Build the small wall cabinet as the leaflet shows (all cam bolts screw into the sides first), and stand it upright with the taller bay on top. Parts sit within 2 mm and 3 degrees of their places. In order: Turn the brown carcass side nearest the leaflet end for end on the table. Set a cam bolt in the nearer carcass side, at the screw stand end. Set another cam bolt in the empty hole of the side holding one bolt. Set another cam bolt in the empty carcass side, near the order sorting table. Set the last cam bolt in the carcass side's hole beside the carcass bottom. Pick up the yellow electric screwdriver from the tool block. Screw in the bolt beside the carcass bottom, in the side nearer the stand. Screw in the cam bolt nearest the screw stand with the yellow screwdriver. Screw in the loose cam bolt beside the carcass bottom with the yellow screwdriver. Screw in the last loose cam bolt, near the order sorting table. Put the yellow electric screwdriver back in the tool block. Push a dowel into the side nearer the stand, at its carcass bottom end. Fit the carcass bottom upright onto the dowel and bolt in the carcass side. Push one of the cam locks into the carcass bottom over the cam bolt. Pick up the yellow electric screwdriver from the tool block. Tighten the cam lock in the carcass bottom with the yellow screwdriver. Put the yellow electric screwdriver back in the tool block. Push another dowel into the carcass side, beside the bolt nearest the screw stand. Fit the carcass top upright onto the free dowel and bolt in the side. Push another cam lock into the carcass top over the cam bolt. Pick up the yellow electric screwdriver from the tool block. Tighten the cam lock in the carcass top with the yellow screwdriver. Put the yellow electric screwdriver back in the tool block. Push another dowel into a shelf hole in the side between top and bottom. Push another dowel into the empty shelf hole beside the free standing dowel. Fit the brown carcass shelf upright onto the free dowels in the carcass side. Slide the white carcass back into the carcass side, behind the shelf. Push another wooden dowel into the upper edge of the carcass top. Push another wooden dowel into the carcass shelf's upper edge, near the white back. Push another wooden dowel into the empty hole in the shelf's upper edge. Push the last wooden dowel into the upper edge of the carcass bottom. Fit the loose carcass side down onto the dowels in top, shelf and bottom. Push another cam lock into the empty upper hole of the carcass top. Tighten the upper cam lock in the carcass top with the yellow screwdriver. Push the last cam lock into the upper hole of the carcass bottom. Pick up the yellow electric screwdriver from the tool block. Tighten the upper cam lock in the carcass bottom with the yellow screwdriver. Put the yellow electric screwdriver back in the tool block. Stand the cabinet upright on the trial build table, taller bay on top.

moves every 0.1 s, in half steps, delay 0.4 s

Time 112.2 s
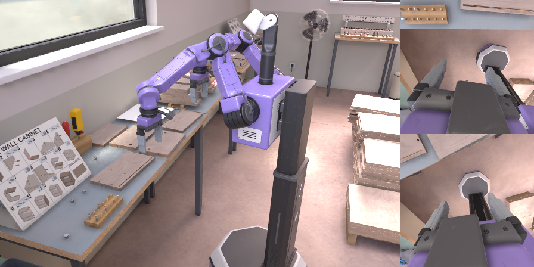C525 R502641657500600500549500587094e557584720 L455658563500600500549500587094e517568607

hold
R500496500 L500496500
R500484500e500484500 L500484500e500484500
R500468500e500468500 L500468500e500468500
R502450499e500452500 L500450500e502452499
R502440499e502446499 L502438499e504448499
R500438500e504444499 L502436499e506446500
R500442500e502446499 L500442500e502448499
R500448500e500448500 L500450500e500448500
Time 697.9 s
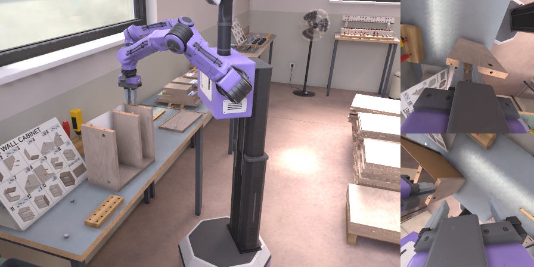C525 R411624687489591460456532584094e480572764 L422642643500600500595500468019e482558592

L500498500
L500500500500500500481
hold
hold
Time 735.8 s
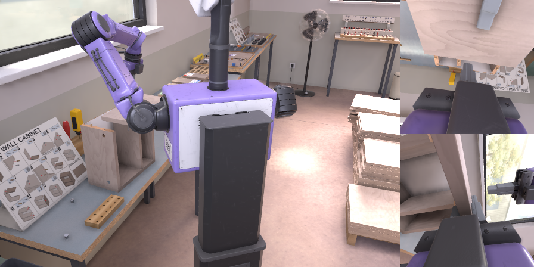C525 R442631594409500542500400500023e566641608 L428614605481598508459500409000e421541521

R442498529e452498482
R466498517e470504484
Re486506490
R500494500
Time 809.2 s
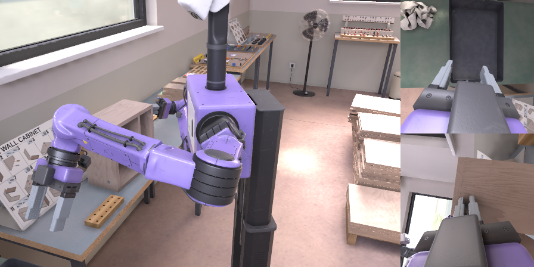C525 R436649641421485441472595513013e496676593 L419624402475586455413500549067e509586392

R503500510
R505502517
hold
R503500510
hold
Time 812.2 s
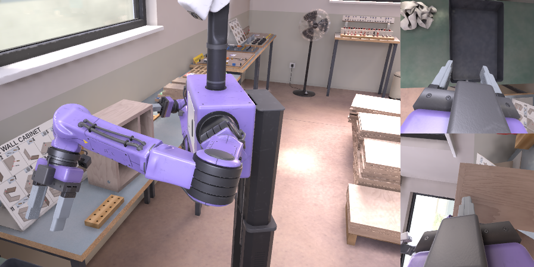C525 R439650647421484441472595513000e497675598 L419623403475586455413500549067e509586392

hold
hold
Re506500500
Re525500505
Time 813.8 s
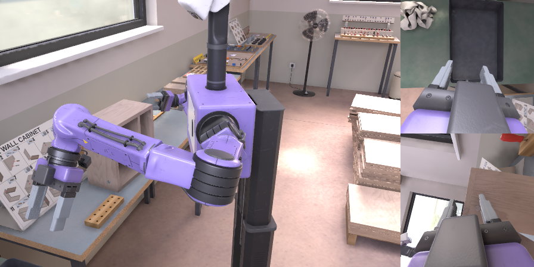C525 R438640649419484444469593518067e512673604 L419624403475586455413500549067e508586392

R466430544543566530500e432502458
R471444547542568527500e436502451
R478452549541572523500e441500445
R485460551537574518500
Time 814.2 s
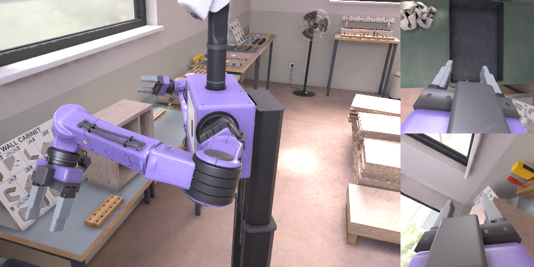C525 R430619654408479466463577551067e499674603 L419624402475586455413500549067e508586392

R490468556533576513500
R495474558530578507500
R500480559526580502500e445484431
R506486559520580496500e452480433
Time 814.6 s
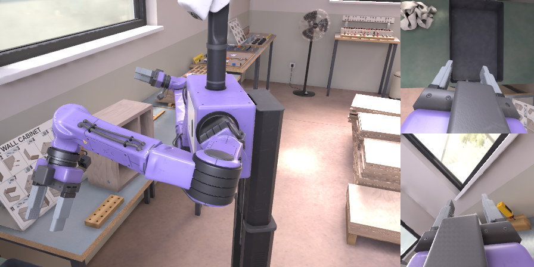C525 R425609662405468498480555581067e488674595 L419624403475586455413500549067e508586392

R509492560512582490500e455478437
R510496560505582484500e440466437
R507500555497580478500e418448434
R503504549490576469500
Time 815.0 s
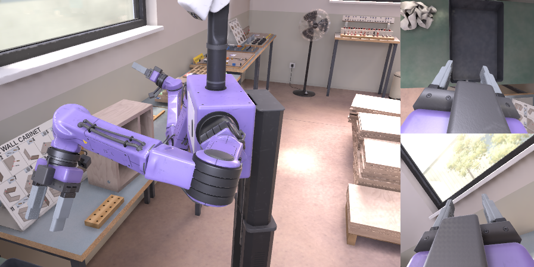C525 R425604672415461535519539590067e478673584 L419624403475586455413500549067e508586392

R494510542480572462500
R486514534469566455500
R472518524462554451500
R457522511455542451500e397286432
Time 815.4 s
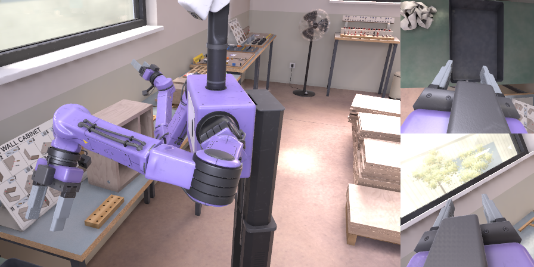C525 R426603682437467570562533571067e468667574 L419624403474586455413500549067e508586392

R441524500451528450500e428288445
R422528487446514450500e456308466
R408530474444502448500e475338487
R392540463442488449500e484374509 Le500498500
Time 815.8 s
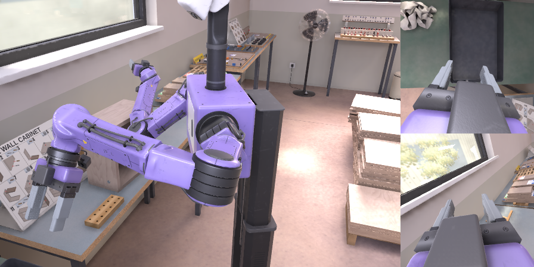C525 R424606688463494593590521537067e446644560 L419624402475586455413500549067e508586392

R381552454441476452500
R371564444442462455500
R367572437446452461500
R368580433452442467500
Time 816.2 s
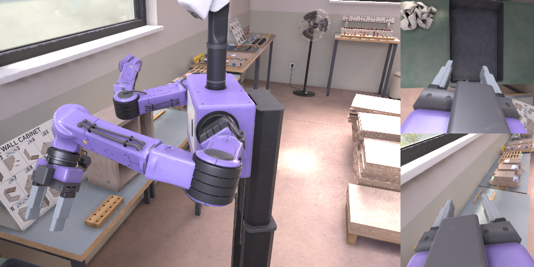C525 R411611686475532591597502526067e436611554 L419624402475586455413500549067e508586392

R369588430456434474500e491446559
R377596428462426480500
R385604429469422487500
R404612436477426493500
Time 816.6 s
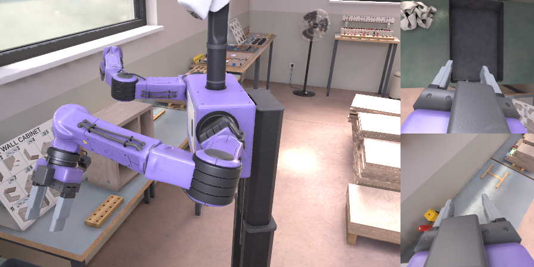C525 R388622676470566568587490548067e434596559 L419624402475586455413500549067e508586392

R424616446482436497500
R453606464489456499500
R478588482494474502500
R494556494
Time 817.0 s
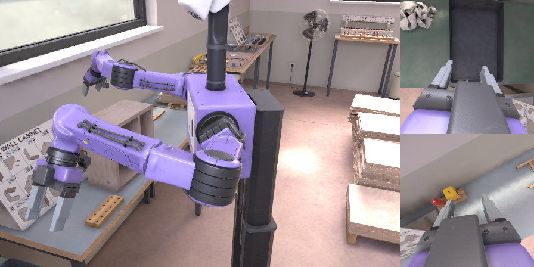C525 R367638663457583536557494582067e432589569 L419624402474586455413499549067e509586392

hold
hold
hold
hold
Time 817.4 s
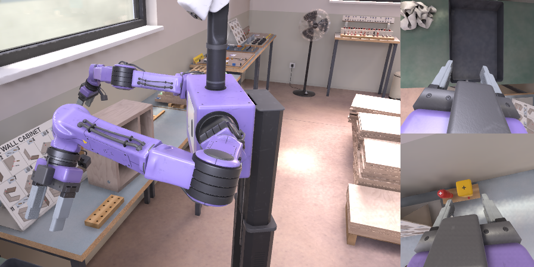C525 R358656657450585519535500594067e431592577 L419624403475586455413500549067e509586392

R485526507500500500491
R470550512501500497500
R459570515
R456572514
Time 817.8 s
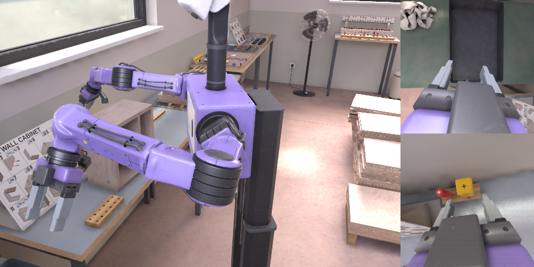C525 R359658657450584518534500594067e430593578 L419624402475586455413500549067e508586392

R462566512502502499500
R469554510
R475544508
R478538509
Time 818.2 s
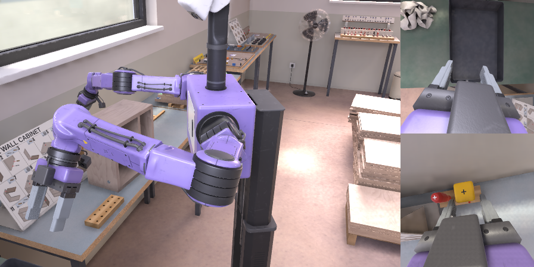C525 R353667659451585519534499594058e429601584 L419624403475586455413500549067e509586392

R485528507
hold
hold
R500498500501500502460
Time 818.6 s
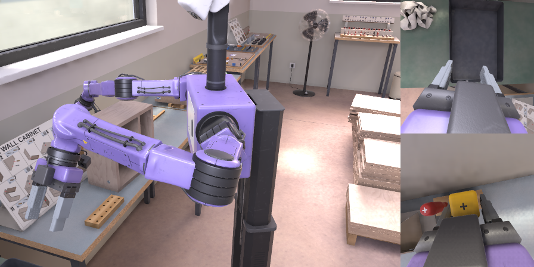C525 R348676661451585520535499594058e430608591 L419624402474586455413499549067e508586392

R501498497500500500460
R499500498500500500460
R500500500500500500490
R500500500500500500490
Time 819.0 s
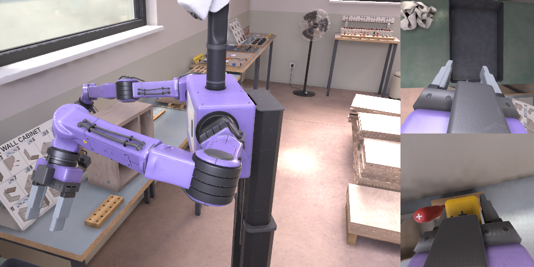C525 R347678661451585520535499594058e430610592 L419624403475586455413500549067e508586392

R500500500498500501490
hold
hold
hold
hold
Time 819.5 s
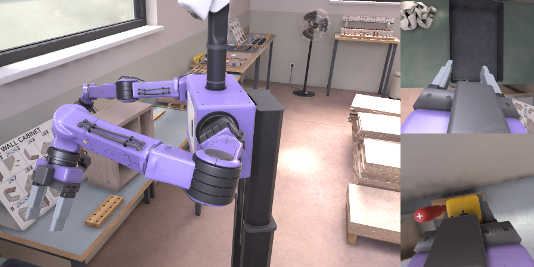C525 R347678661451585520535498594046e430610592 L419624403475586455413500549067e508586392

hold
R500478500
R500456500
R500436500
R502430499
R502430499
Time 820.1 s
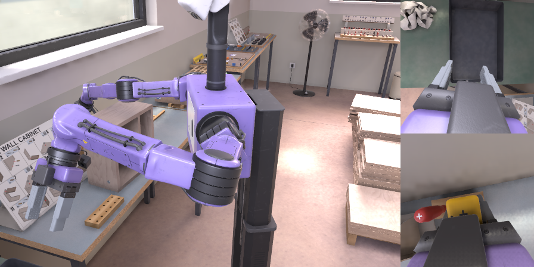C525 R347678661451585520535499594046e430610592 L419624403475586455413500549067e508586392

R501432497
R502436499
R502444499
R502462499
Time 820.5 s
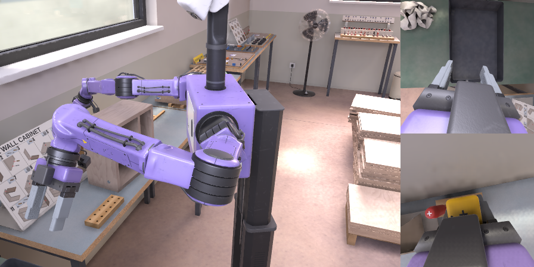C525 R346670661451585519535499594046e430606591 L419624403475586455413500549067e508586392

R500478500
hold
hold
hold
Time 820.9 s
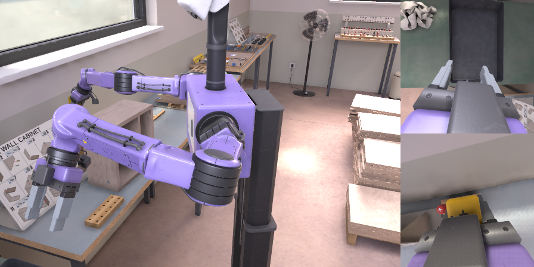C525 R347658661451585519535499594046e430599589 L419624403475586455413500549067e508586392

R502476499
R502454499
R501438497
R503446497
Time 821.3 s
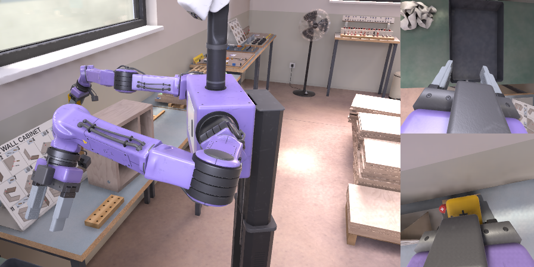C525 R346657661451585519535499594046e430599589 L419624403475586455413500549067e508586392

R501464497
R502482499
hold
hold
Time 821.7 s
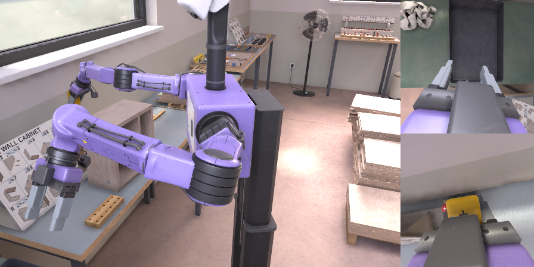C525 R346651661451585519535499594046e430597589 L419624403475586455413500549067e508586392

hold
hold
hold
hold
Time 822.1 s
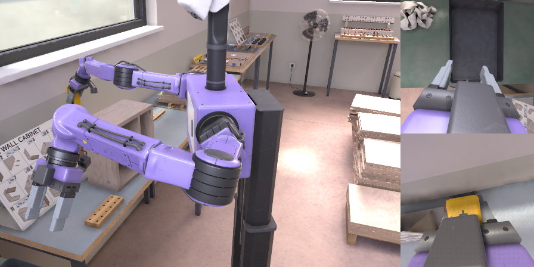C525 R347647661451585519535499594046e430595589 L419624403475586455413500549067e508586392

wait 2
B500500496
R503496497 B500500484
B500500467
R506498505 L499498504 B500500450
B500500438
R505500509 L498498507 B500500431
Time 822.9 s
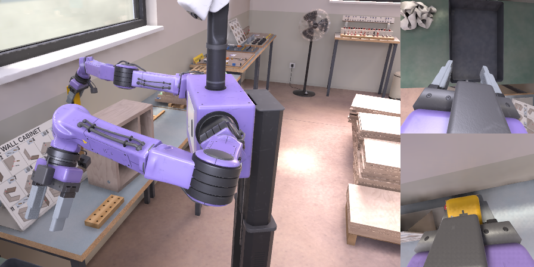C525 R347647662451585519535499594046e430595589 L419624403475586455413500549067e508586392

B500500428
B500500430
B500500437
B500500449
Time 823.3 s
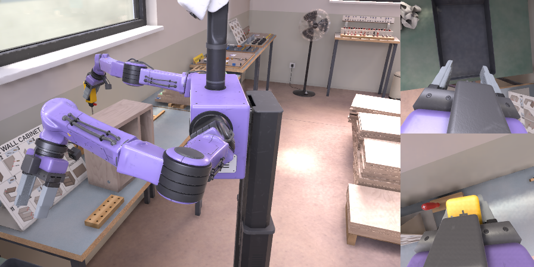C525 R366647683454585525547499588046e439594600 L404624417469586459420499560067e491586395

R499496496502500499500 B500500464
L503500495 B500500480
R496496495 B505500491
R496494493 L501502491 B518500490
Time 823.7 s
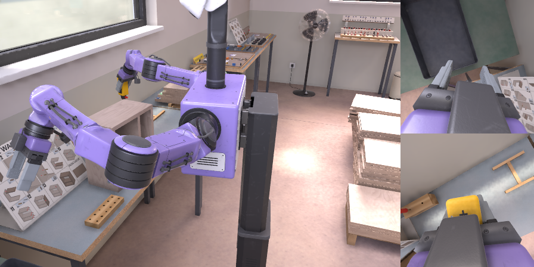C525 R401647713460585534563499577046e456594616 L385624445462586466433500574067e466586405

L498502494 B534499481
R492504502 L489504504 B547499471
B552499469
B548499472
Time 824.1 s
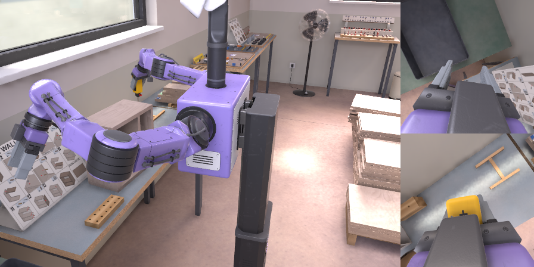C525 R415647721462585537569499573046e462595621 L379623455459586469439500579067e457586410

R504498501 B536499477
B519500487
R513484489 L519494486
L520494485
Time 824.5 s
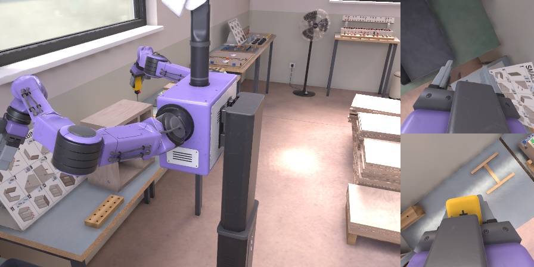C525 R411647733465585540574499568046e452594630 L358624470457586472444500583067e433586420

hold
hold
hold
hold
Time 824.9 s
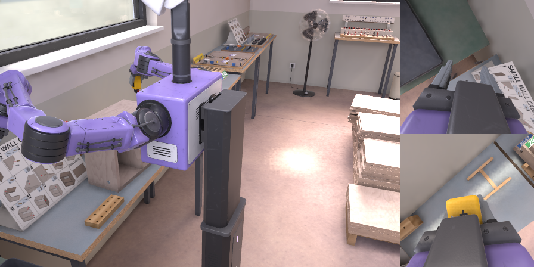C525 R410648742467585541577498564046e448594636 L345624482457586473448500585067e419586427

hold
hold
hold
R501496497
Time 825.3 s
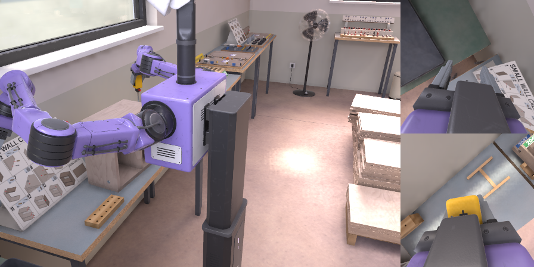C525 R411647741467585541576499564046e448595636 L347624480456586474448500585067e420586427

hold
R498500501 L499502503500500500460
R506508494494508506500 L513500521501508502460
R514520485484518516500 L531500553501520502460
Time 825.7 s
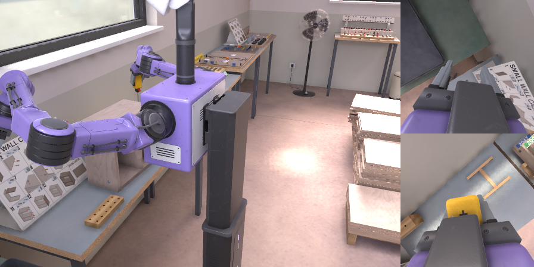C525 R412646741467585541576499564046e448595636 L348623480456586474448499585067e420586427

R522522476474530529500 L550500591501534504473
R528512475468540539500 L564500622502544506500
R536496474468542550500 L573498638502550506500
R544482474469542556500 L579498645502554508500
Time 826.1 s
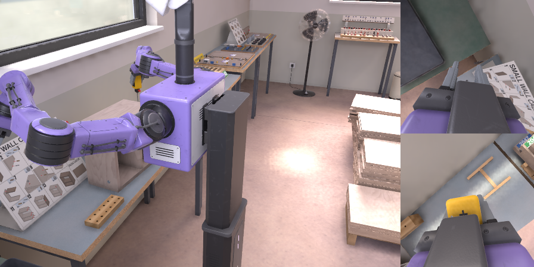C525 R411647741467585541577500564046e448595636 L347624481456586474449500586027e420586427

R551474469474534563500 L581498644504554505500
R554470464477524568500 L582498646504554505500e464462558
R554474452481510571500 L580498649504554505500e460462567
R552480439483494572500 L581498651504554505500e460464578
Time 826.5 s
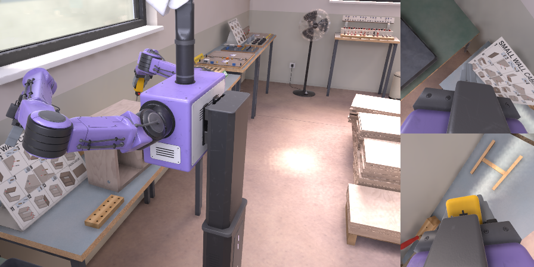C525 R416650736454582534586531541046e448589635 L358624503447584487474498596000e416580432

R551486421482476569500 L583498650504556505500e462464585
R547490403483462564500 L583498650504556505500e462468592
R546492385480450557500 L585498649504556507500e464472599
R545498370475442548500 L585498649504554507500e469478606
